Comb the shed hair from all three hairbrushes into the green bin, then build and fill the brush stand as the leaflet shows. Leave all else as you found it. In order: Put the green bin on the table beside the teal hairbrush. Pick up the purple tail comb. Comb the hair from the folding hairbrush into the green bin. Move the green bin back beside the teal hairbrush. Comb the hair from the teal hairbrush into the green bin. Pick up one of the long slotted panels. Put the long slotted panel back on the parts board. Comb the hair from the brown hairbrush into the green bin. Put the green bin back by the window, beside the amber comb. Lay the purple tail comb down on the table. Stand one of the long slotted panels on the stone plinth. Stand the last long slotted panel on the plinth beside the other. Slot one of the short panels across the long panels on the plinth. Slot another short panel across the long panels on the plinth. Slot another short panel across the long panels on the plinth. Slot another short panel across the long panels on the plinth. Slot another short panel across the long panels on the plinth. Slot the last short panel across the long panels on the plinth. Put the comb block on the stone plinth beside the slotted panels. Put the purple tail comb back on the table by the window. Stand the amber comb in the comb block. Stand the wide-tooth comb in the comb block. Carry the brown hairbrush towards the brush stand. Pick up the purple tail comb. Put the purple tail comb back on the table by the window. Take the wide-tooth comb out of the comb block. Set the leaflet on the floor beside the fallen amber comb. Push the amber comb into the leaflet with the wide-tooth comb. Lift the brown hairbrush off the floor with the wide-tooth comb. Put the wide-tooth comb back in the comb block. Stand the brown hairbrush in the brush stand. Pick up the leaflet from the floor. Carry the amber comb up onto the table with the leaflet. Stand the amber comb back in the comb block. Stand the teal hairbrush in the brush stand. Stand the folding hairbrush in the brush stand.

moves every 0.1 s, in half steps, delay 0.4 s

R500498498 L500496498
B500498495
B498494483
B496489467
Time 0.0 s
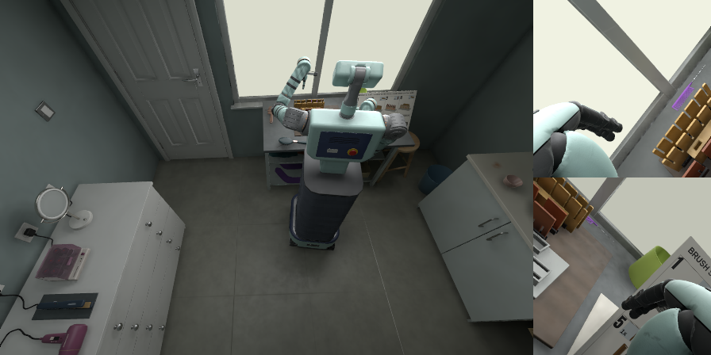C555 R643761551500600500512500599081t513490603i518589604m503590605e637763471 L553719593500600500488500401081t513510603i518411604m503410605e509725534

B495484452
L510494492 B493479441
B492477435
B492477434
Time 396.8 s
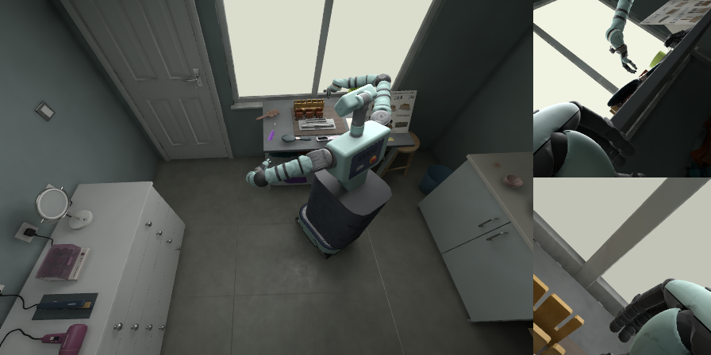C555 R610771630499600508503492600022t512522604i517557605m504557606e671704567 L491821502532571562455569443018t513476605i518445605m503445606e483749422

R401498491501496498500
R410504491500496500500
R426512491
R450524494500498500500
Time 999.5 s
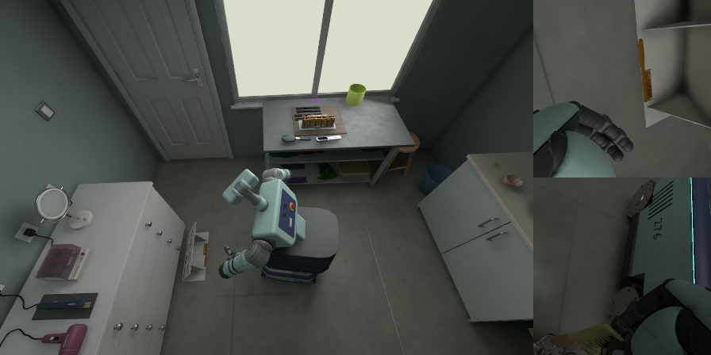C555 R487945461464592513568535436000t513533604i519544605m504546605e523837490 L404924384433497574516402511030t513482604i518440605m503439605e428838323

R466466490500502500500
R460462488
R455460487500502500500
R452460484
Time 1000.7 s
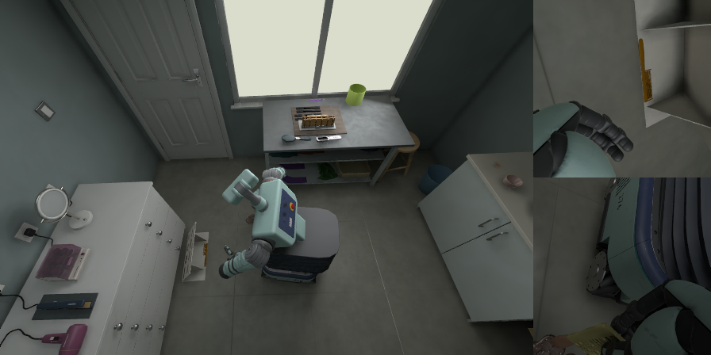C555 R461924453465593515566535433000t513533604i519544605m504546605e512837495 L404924384433497574516402511030t513482604i518440605m503439605e428838323

R446460465501504501500
R444460463
R446460462500502500500e445514477
R447462460499502501500e446514473
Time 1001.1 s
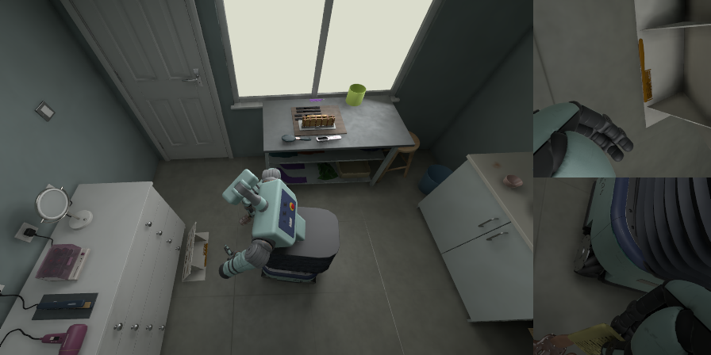C555 R447915447465593515564535432000t513533604i519545605m504546605e502840494 L404924384433497574516402511030t513482604i518440605m503439605e428838323

R448462459499502501500e443512473
R448462456500502500500
R449464454500502500500
R451464456500502500500
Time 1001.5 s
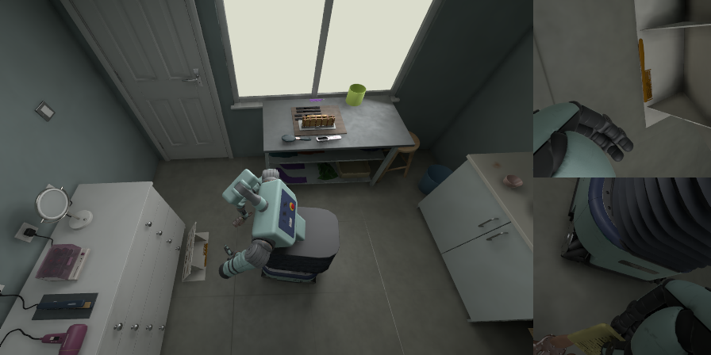C555 R435906439466592516563536431000t513533604i519544605m504546605e490843490 L404924384433497574516402511030t513482604i518440605m503439605e428838323

R454464456
R454466456499502501500
R457468456499504501500
R462468455
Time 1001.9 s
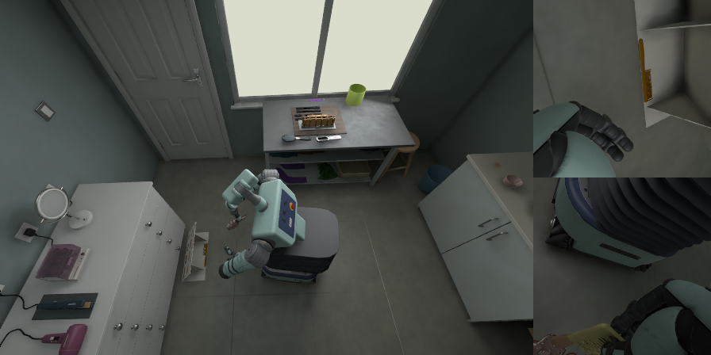C555 R424899429466593517562535430000t513533604i519545605m504546605e478845485 L404924384433497574516402511030t513482604i518440605m503439605e428838323

R467470456501502501500
R471474458e461496460
R474476457e467498459
R478478459
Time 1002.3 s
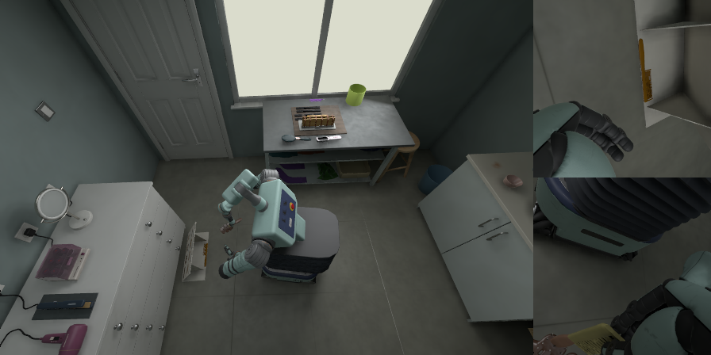C555 R413893420466593517560535428000t513533604i519544605m504546605e465844478 L404924384433497574516402511030t513482604i518440605m503439605e428838323

R482480457500502500500
R487482458
R488484460
R488484460
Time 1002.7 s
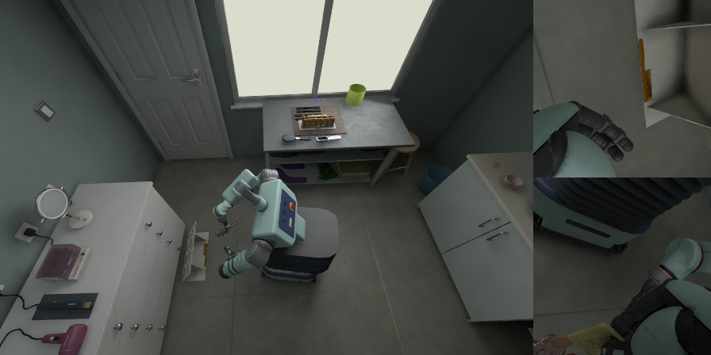C555 R407888410466592518560536428000t513533604i519545605m504546605e456843470 L404924384433497574516402511030t513482604i518440605m503439605e428838323

R489484461499502501500
R491486465
R493488472
R493488475
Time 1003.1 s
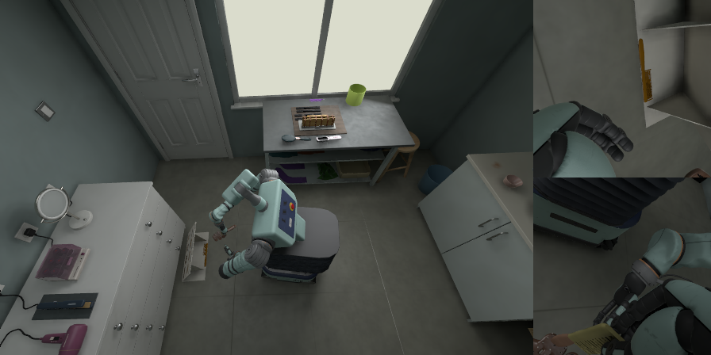C555 R403885401467592518559536428000t513533604i519545605m504546605e450841463 L404924384433497574516402511030t513482604i518440605m503439605e428838323

R495488479
R496490483
R498492490
R498494493
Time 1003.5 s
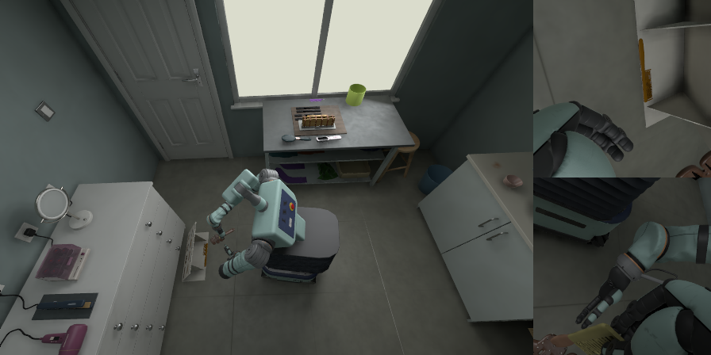C555 R401883394466592518559536427000t513533604i519545605m504546605e446840457 L404924384433497574516402511030t513482604i518440605m503439605e428838323

hold
hold
R503496500
hold
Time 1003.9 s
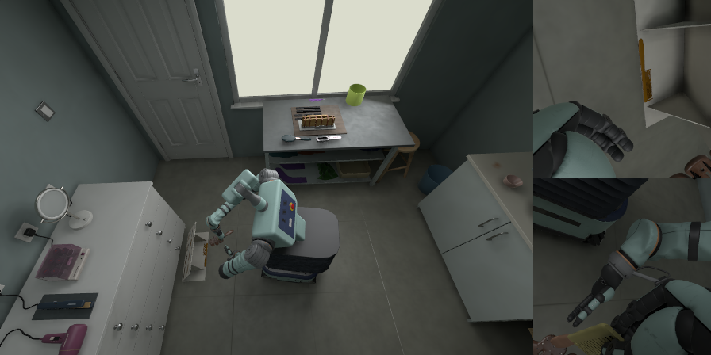C555 R400882390466592518559536427000t513533604i519545605m504546605e444839453 L404924384433497574516402511030t513482604i518440605m503439605e428838323

hold
hold
hold
hold
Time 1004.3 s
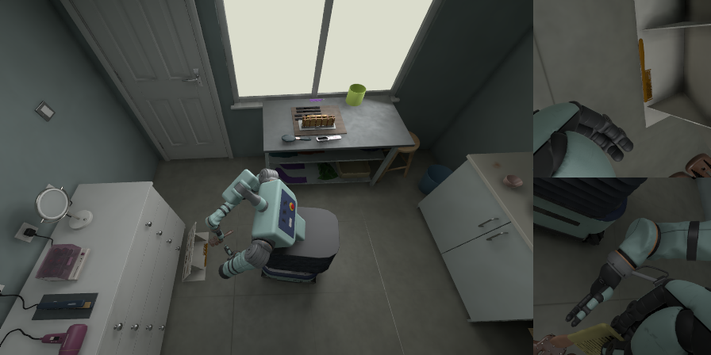C555 R400881390466592518559536427000t513533604i519545605m504546605e444839453 L404924384433497574516402511030t513482604i518440605m503439605e428838323

hold
hold
hold
hold
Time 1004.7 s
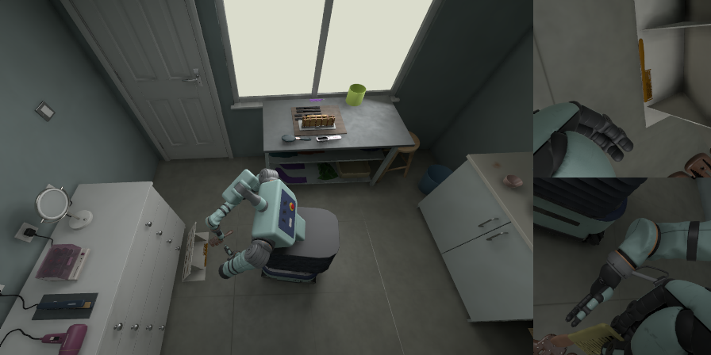C555 R400881390466592518559536427000t513533604i519545605m504546605e444839453 L404924384433497574516402511030t513482604i518440605m503439605e428838323

hold
hold
hold
hold
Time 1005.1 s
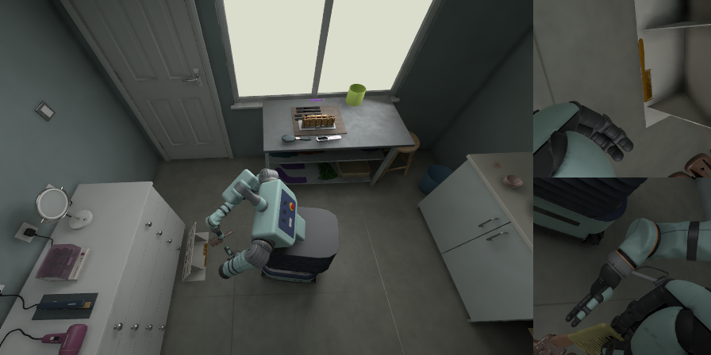C555 R400881390466592518559536427000t513533604i519545605m504546605e444839453 L404924384433497574516402511030t513482604i518440605m503439605e428838323

hold
L503496506499500501500
L504496514496502502500
L505496524494504500500
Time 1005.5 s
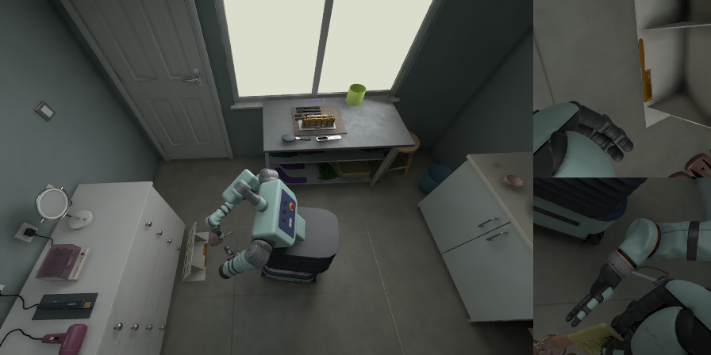C555 R400881390466592518559536427000t513533604i519545605m504546605e444839453 L404924384433497574516402511030t513482604i518440605m503439605e428838323

L507496534493506502500
L508496536492506503500
L506496535492506503500
L499496531494504500500
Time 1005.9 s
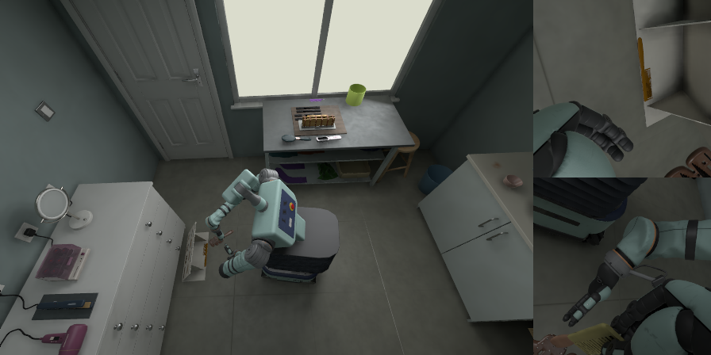C555 R400881390466592518559536427000t513533604i519545605m504546605e444839453 L404924386434498575517402512030t513482604i518440605m503439605e428838324

L490496529497502500500
L486496525
L486496522
L487496521
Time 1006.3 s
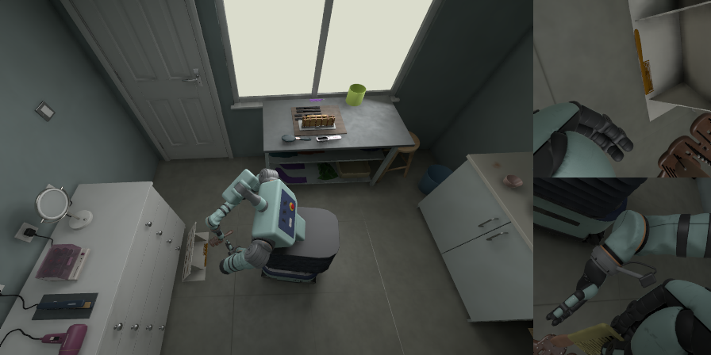C555 R400881390466592518559536427000t513533604i519545605m504546605e444839453 L405924394437501578519403517030t513482604i518440605m503439605e428839330

L487496518
L489498515
L489496512
L491496513
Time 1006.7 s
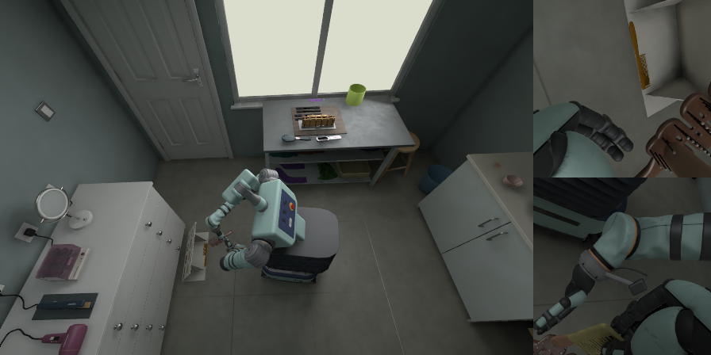C555 R400881390466592518559536427000t513533604i519545605m504546605e444839453 L402924399438502578519403518030t513482604i518440605m503439605e428838334

L492496512
L493496507
L496496504
hold
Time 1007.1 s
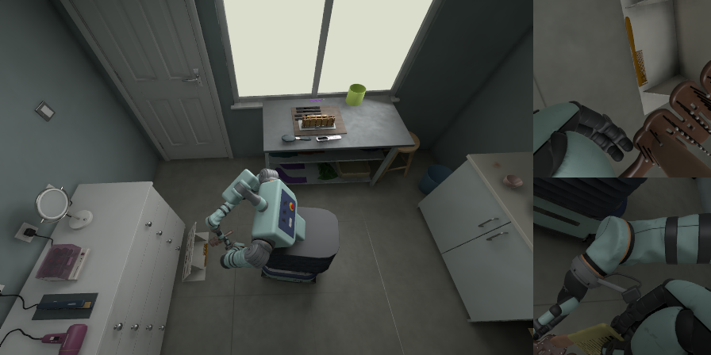C555 R400881390466592518559536427000t513533604i519545605m504546605e444839453 L399924403438502578519403518030t513482604i518440605m503439605e429838337

hold
hold
hold
hold
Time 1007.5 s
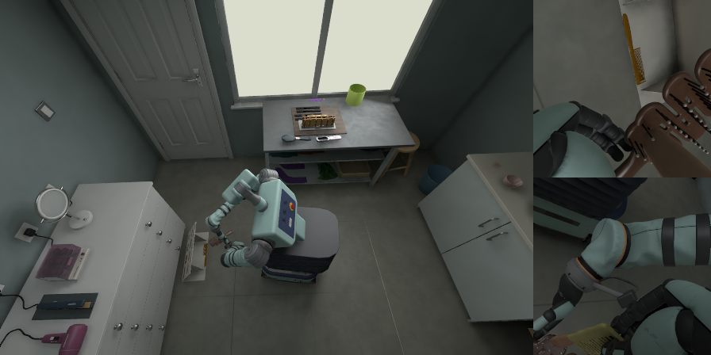C555 R400881390466592518559536427000t513533604i519545605m504546605e444839453 L398924404438502578519403518030t513482604i518440605m503439605e429838339

L503496500
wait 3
Lt500495500i500504500m500505500
Rt501511495
Li500504500m500505500
Lt499496500i500504500m500505500
Li500504500m500505500
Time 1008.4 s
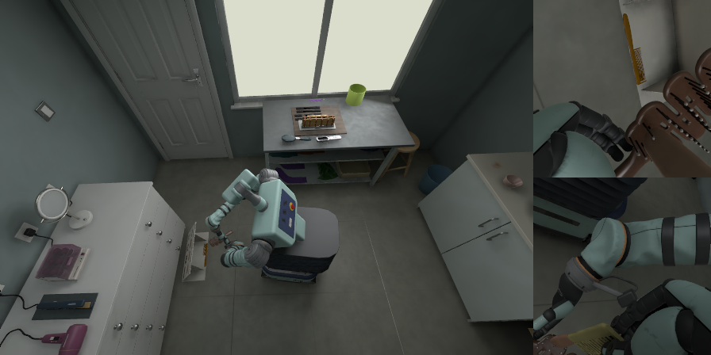C555 R400881390466592518559536427000t513533604i519545605m504546605e444839453 L398924404438502578519403518030t513482604i518440605m503439605e429838339

Lt500497500i500504500m500505500
Lt500497500i500504500m500505500
Lt500497500i500504500m500505500
Lt500496500i500504500m500505500
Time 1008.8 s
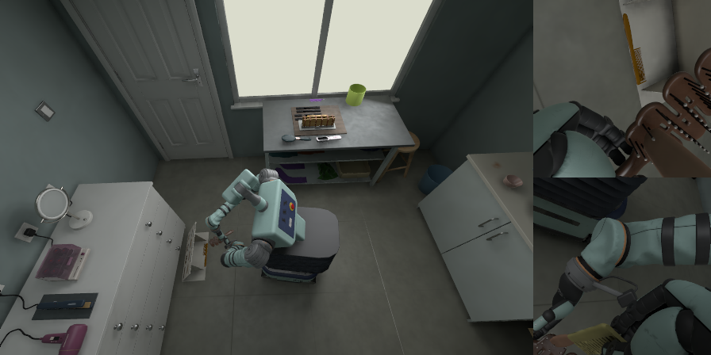C555 R400881390466592518559536427000t513533604i519544605m504546605e444839453 L398924404438502578519403518020t513477604i518445605m503445605e429838339

Lt500496500i500504500m500505500
Lt500496500i500505500m500505500
Lt500501500i500505500m500500499
Li500505500
